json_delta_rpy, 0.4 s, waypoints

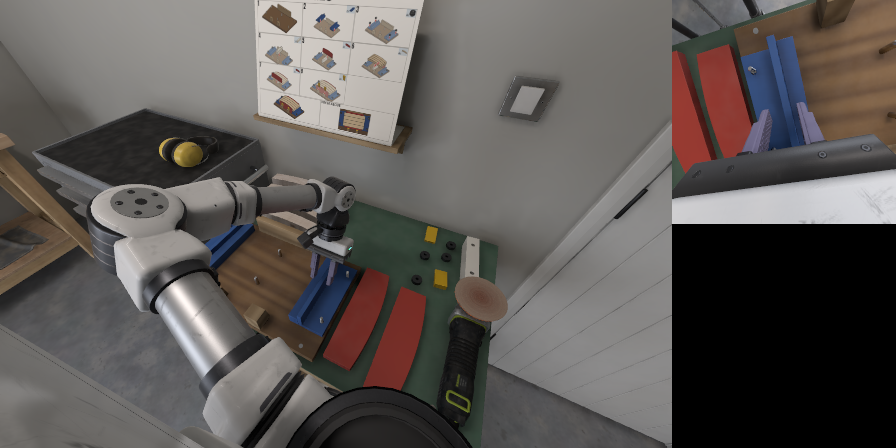R 587 207 92, -37 3 -93, 10 99 -1, 36. Base. Head 22 45. Camera 246 31 662, 66 27 -71, 37 -93 0

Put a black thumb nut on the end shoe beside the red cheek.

{"arm": {"position": {"x": 81.2, "y": -135.6, "z": 21.0}, "rotation": {"roll": -4.1, "pitch": -12.0, "yaw": -14.7}}, "base": {"forward": -0.1, "left": 0.1, "turn_left": 0.0}, "head": {"pan": -0.1, "tilt": 0.0}}
